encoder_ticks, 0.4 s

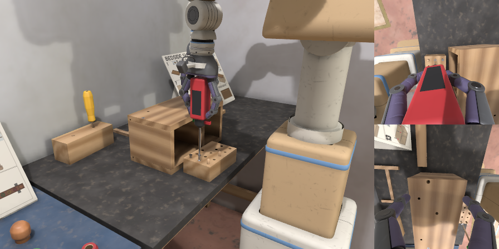R joints 88 4 -114 74 -66 4 -18, 411 -115 203, 0 1 -100, -100 1 0, 110, tips 0 -63 146, 0 63 147. L joints 91 2 -121 112 -63 -12 15, 271 112 191, 2 3 -100, 100 -4 2, 34, tips 0 23 144, 0 -28 145. Torso joints 677. Base. Camera -105 731 430, 52 -78 -36, -83 -55 0
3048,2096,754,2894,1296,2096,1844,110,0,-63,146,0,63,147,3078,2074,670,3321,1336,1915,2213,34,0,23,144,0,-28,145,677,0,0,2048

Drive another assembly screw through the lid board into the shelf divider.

3048,2096,754,2894,1297,2096,1844,110,0,-63,146,0,63,147,3142,2089,720,3380,1301,1969,2256,20,0,-20,116,0,33,99,677,0,0,2048
